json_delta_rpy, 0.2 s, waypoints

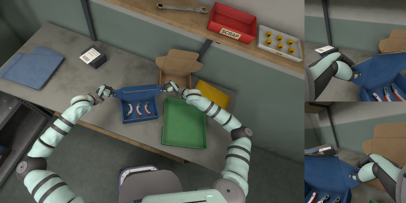R 613 -114 1003, 8 76 -64, 99 -11 0, 0, tips 13 34 104, 18 44 105, 3 44 105. L 601 154 1004, 5 -77 -64, -100 -6 0, 0, tips 12 -35 104, 14 -45 104, 4 -45 105. Base. Camera 211 107 1757, 39 -19 -90, -13 -98 15

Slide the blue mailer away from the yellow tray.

{"right": {"position": {"x": 0.0, "y": -2.6, "z": 0.0}, "rotation": {"roll": -0.1, "pitch": 0.0, "yaw": 0.0}, "thumb": {"thumb_x": 3.7, "thumb_y": 24.6, "thumb_z": -12.8}, "index": {"index_x": -1.8, "index_y": -18.1, "index_z": -9.1}, "middle": {"middle_x": 1.1, "middle_y": -8.9, "middle_z": -4.8}}, "left": {"position": {"x": 0.3, "y": -1.0, "z": 0.1}, "rotation": {"roll": 0.0, "pitch": 0.1, "yaw": 0.1}, "thumb": {"thumb_x": 4.7, "thumb_y": -24.8, "thumb_z": -13.0}, "index": {"index_x": 2.0, "index_y": 16.0, "index_z": -8.0}, "middle": {"middle_x": 0.8, "middle_y": 8.7, "middle_z": -4.7}}, "base": {"forward": -0.6, "left": 10.9, "turn_left": -0.9}}
